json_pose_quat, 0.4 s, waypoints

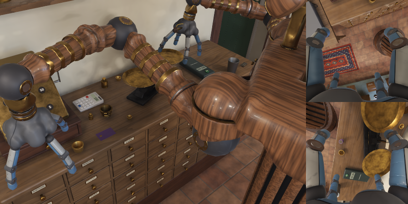R 622 -345 264, 9 14 -99, 76 -64 -3, 195, tips 0 -110 179, 109 0 179, 0 109 179, -109 0 179. L 465 562 342, 13 -7 -99, 27 -96 10, 195, tips 0 110 179, 110 0 179, 0 -110 179, -110 0 179. Base. Camera -127 762 973, 50 -60 -62, -75 -66 2
{"right": {"position": [0.622, -0.345, 0.264], "rotation": [0.047, -0.904, -0.419, -0.069], "gripper": 0.195, "thumb": [0.000, -0.110, 0.179], "index": [0.109, 0.000, 0.179], "middle": [0.000, 0.109, 0.179], "ring": [-0.109, 0.000, 0.179]}, "left": {"position": [0.465, 0.562, 0.342], "rotation": [0.042, 0.988, 0.141, 0.057], "gripper": 0.195, "thumb": [0.000, 0.110, 0.179], "index": [0.110, 0.000, 0.179], "middle": [0.000, -0.110, 0.179], "ring": [-0.110, 0.000, 0.179]}, "base": [0.000, 0.000, 0.000]}

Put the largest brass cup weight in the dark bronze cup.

{"right": {"position": [0.597, -0.350, 0.264], "rotation": [0.047, -0.904, -0.420, -0.069]}, "left": {"rotation": [0.042, 0.987, 0.141, 0.058]}, "base": [0.023, 0.004, 0.000]}
